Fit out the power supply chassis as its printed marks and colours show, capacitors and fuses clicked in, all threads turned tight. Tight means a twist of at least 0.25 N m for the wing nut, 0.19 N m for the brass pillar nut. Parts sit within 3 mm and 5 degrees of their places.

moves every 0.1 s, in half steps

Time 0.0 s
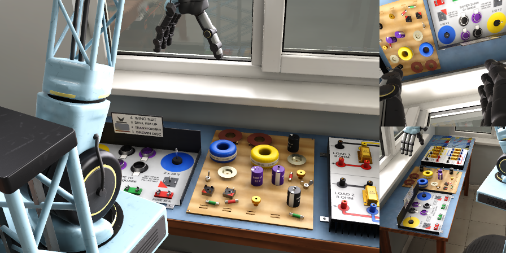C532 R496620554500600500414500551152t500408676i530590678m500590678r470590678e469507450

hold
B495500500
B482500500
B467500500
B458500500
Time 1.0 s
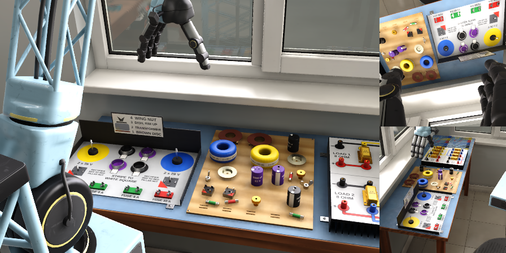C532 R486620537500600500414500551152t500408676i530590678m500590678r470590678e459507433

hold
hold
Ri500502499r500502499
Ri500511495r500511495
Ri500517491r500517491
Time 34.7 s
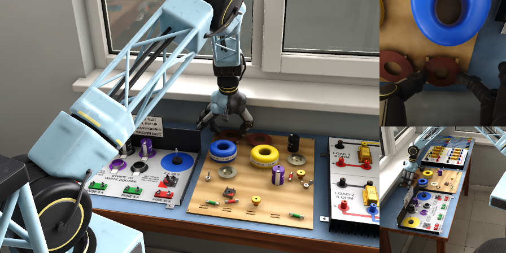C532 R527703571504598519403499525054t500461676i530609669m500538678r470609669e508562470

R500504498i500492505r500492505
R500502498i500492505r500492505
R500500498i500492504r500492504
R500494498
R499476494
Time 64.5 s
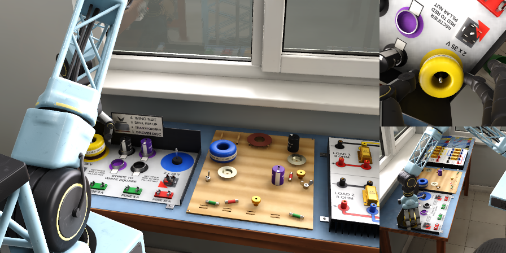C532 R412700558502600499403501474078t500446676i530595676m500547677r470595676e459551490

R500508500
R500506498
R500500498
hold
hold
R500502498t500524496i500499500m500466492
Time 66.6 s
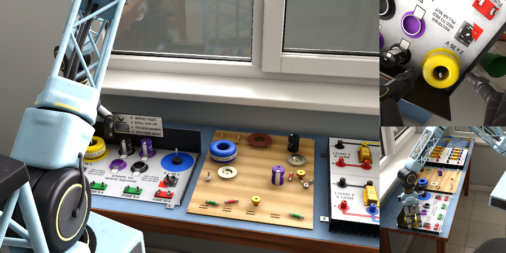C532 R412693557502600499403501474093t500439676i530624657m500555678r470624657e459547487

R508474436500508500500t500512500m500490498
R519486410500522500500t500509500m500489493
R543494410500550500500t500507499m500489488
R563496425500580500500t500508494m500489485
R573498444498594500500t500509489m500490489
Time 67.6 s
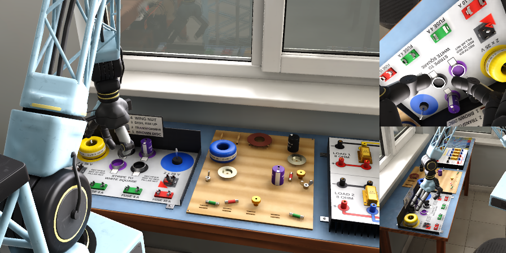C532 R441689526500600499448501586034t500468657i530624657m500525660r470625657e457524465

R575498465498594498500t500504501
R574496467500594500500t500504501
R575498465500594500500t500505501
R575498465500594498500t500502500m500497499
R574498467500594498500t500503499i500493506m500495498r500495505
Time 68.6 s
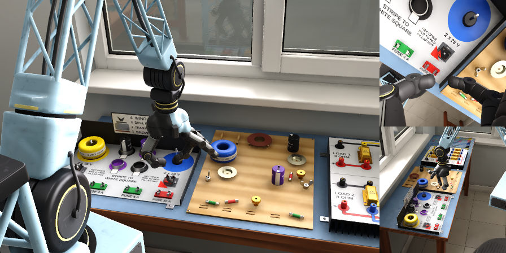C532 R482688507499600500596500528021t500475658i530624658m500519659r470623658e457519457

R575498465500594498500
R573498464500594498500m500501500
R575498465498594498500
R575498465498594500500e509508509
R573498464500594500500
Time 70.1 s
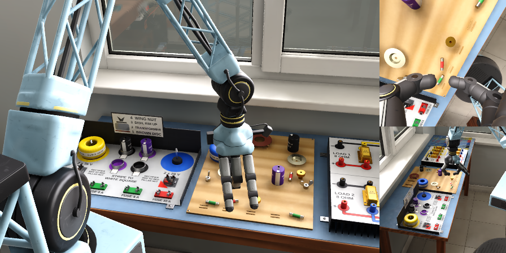C532 R522689488501600500509500400021t500476658i530625657m500521660r470625657e461525464

hold
hold
hold
R500502500
hold
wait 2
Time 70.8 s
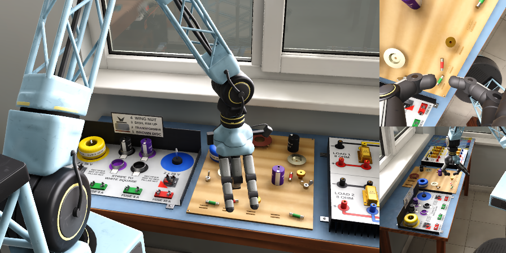C532 R522689488501600500509500400021t500476658i530625657m500521660r470625657e461525464

R498516500
R498536500500498500500
R500550500
R500554500
R498556500
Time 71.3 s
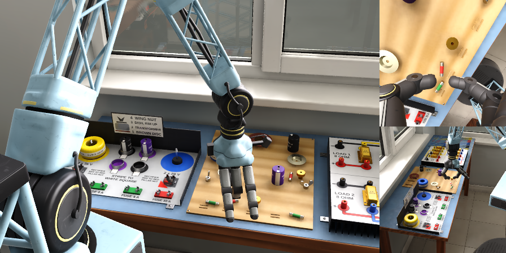C532 R521699488501600500510500401021t500476658i530625657m500521660r470625657e467530468

R500554500
R500548500
R500538498
R500520500
R498506500
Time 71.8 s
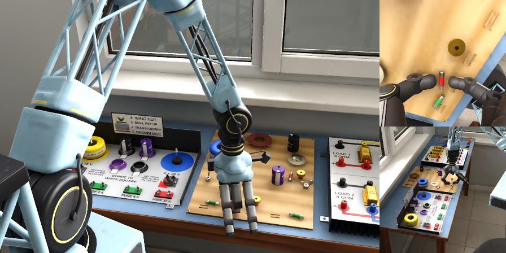C532 R522710488501600500510500401020t500477658i530625657m500520659r470625657e474537472

hold
Rm500501502
Rt500502500m500500502
Rt500505500m500497502
hold
Rt500504500m500497501
Rt500504500m500497501
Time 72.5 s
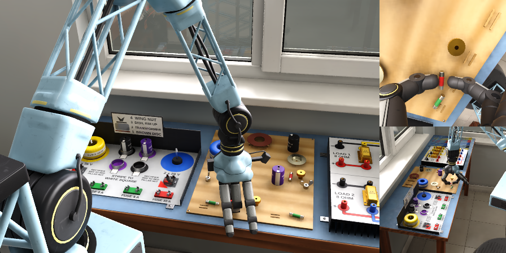C532 R522710488501600500510499401014t500481658i530625657m500518659r470625657e474537472

Rm500497501
Rt500503500m500497501
Rt500503501m500496501
Rm500496501
Rt500503501m500496501
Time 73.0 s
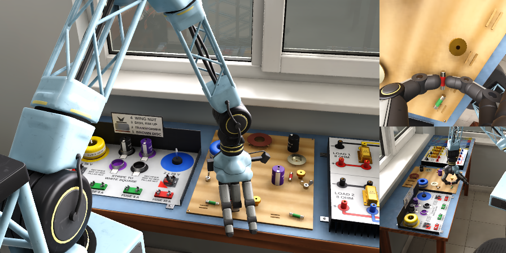C532 R521710489501600500510500401006t500485658i530625657m500514660r470625657e474537472

R500504498t500499500m500499500
Rt500501499i500497503m500497498r500498502
Ri500493506m500496497r500495505
Rt500502499i500493506r500493506
Ri500494505m500496499r500494505
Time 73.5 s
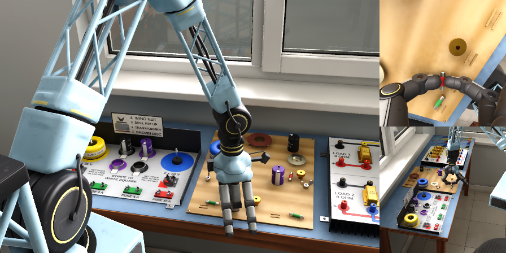C532 R522710488501600500510500401004t500485657i530619662m500513659r470621661e474537472

Ri500494505r500495504
Ri500495504r500495504
Ri500497502
R500498498i500500499r500497502
R500494498i500500499
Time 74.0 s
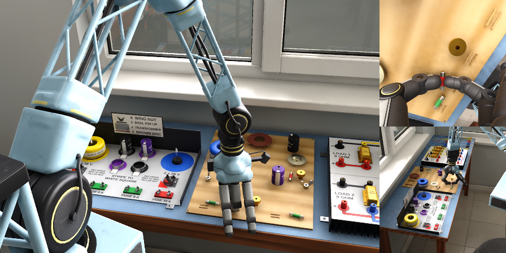C532 R522710488501600500510500401004t500485657i530613666m500512659r470614666e474537472

R500490500t500502499i500497502
R498484500500498500500t500503499i500494504r500498501
R496470502500494500500i500493504m500496498r500496502
R490456503500482500500t500504499i500493504m500495498r500494504
R473454509498452500500t500504498i500493504m500494497r500492505
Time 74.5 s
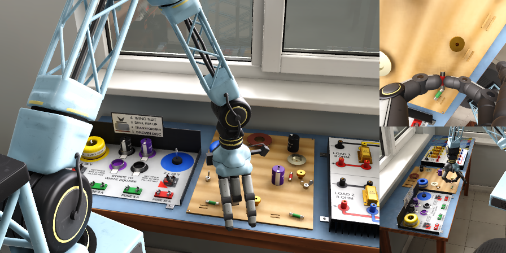C532 R520703489501600500517500401002t500486657i530606670m500511660r470609669e470532469

R454462515496422500500t500505498i500493504m500493497r500492505
R442476517496406500500i500493504r500493504
R440488517496400500500i500493503r500494503
R442496517498400498500r500495502
R440500517498402498500
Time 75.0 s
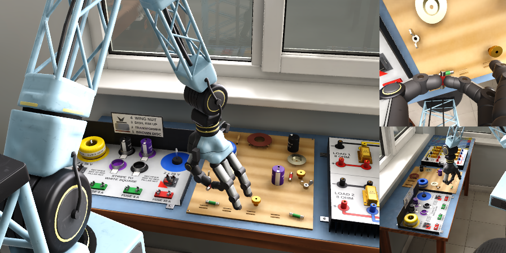C532 R506698493504600499586496449002t500486658i530596675m500512660r470599674e464525463

R438500517498402500500i500499501r500496502
R438500517500400500500
R440500515500400498500
R440500513500402498500
R438500517502402498500
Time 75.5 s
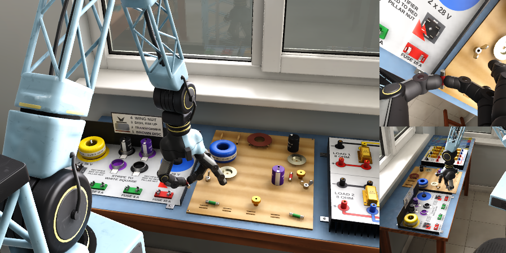C532 R489698497506600502591494540002t500486658i530595676m500512660r470595676e462522459

R440504515502402500500
R444508513502404500500
R448514512502412500500
R463524508502438500500
R479528506502464502500
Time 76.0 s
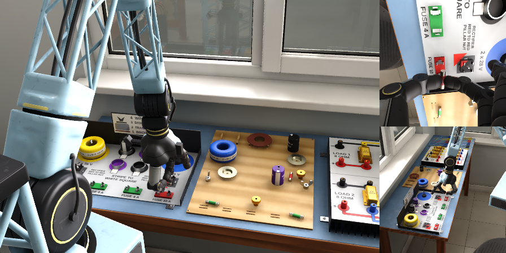C532 R475701501503600508532492594002t500486658i530595676m500512660r470595676e464523460

R490520503502484502500
hold
hold
hold
R502504496
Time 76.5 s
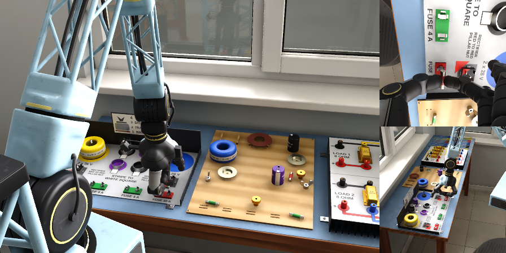C532 R473704501502600509525491596002t500486658i530595676m500512660r470595676e466525461

R501508494
R500510496
R500510498
R500508498
R500506500
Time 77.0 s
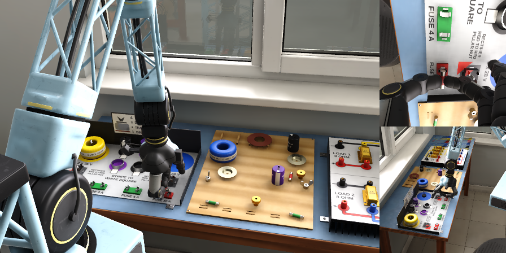C532 R474706500502600509526491596002t500486658i530595676m500512660r470595676e466526463

R500504500
hold
hold
R500508500t500508495i500503499m500487492r500503498
R500514500t500512492i500503498m500480487r500504498
R500518500500498500500t500513492i500501499m500478486r500502499
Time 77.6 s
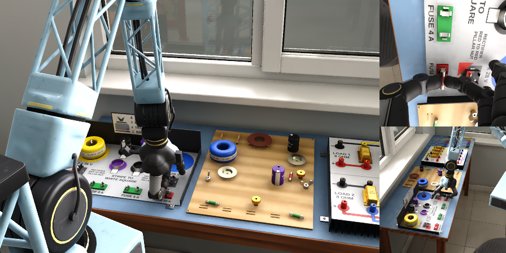C532 R474707500502600509526491596002t500487657i530597675m500512659r470597675e466527465

R500522500i500499500r500499500
Ri500498501r500497501
Ri500498501
R500506500
R500500500
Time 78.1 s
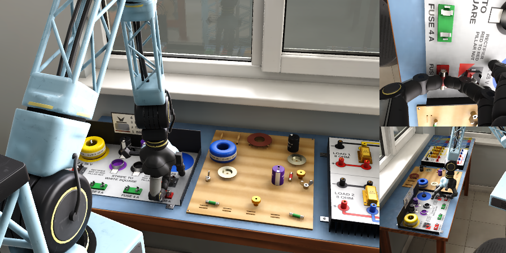C532 R474708500502600509525491596002t500487657i530596676m500512659r470596676e466528465

R500500500
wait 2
R500498500t500507496m500488493
R500496500t500500499m500499500
R500496500t500499500m500501500
R500496500
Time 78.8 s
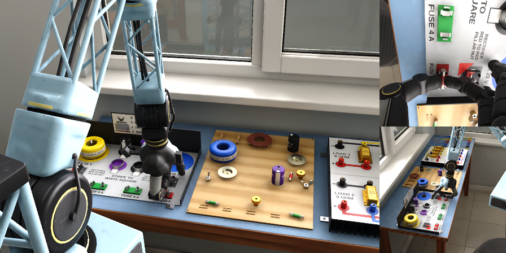C532 R474707500502600509525491596003t500486657i530595676m500512660r470595676e466527465

Rt500499500m500501500
Rt500498500m500502500
Rt500495500i500502499m500505500r500502499
R502496498t500492500i500514492m500508500r500514493
R504478498500504500500i500517491r500520489
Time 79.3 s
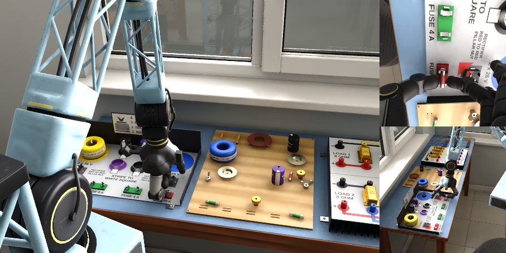C532 R474706500502600509525491596014t500481657i530602672m500518660r470603672e467527464

R510460497500514500500i500516490r500519488
R538452488498542500500t500497501i500514490r500515489
R565456480498570500500i500513490r500510492e505472454
R581470475498586502500i500509494r500507494e512482467
R588482472498592502500i500506496
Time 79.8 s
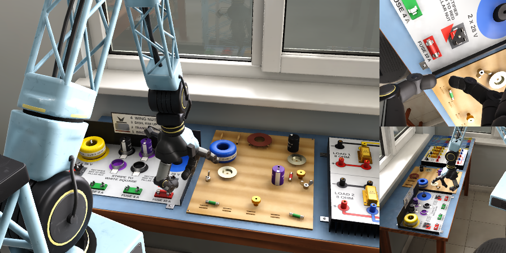C532 R489696495505600506573493568021t500477658i530623658m500521660r470623658e467520454

R588488474498596502500r500502498
R588490472498596502500
R590490470498594502500i500501499
R590490472498594500500r500501500
R590490472500594500500
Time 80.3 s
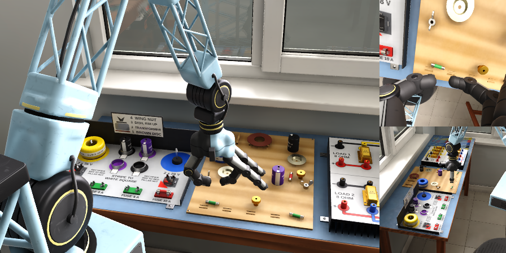C532 R513693488505600500599495483021t500476658i530623659m500521660r470625656e470521453

R590490472500594500500
R590490470500594500500
R588490472500594500500
R588490470502594500500e522520515
R590492470502594500500e524522515
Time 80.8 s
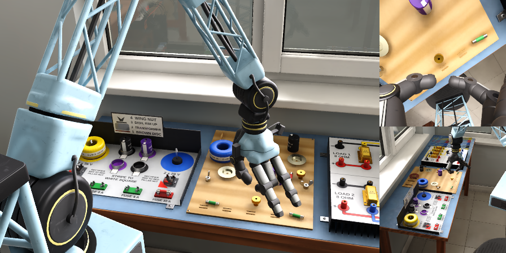C532 R537690480501600498547498412021t500476658i530623659m500521660r470625657e475525457

R590490470502594498500e524526521
R586490472500594498500e521528525
R582492471500590498500e523530525
R578496473502582498500e523532523
R559502481502560498500
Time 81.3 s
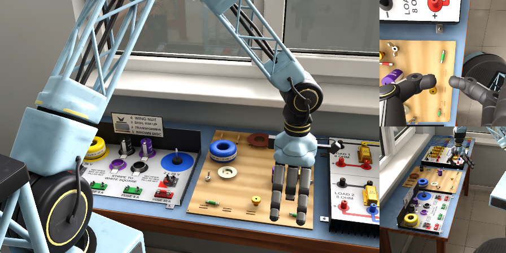C532 R560688473500600499466499406021t500476658i530623659m500521660r470625657e482533463

R536508488500538498500
R517506494500518498500
hold
hold
R498500500500500500500
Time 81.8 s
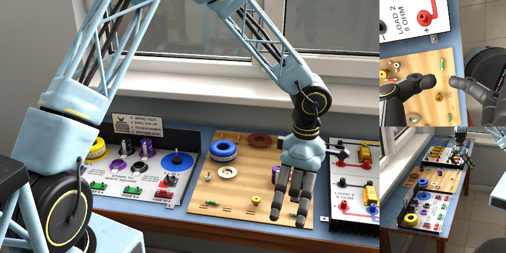C532 R563689472500600500455500411021t500476658i530623659m500521660r470625657e484536465

hold
R500502500
R500516500500496500500
R498534500500494500500
R500548500
